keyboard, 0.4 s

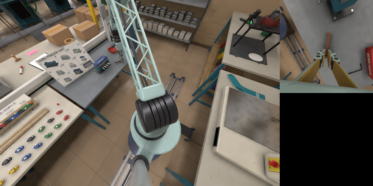R -227 805 971, 0 100 0, -48 0 88, 9. Base. Camera 1653, 0 86 51, 100 0 0

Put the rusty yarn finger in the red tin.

> r44 x9
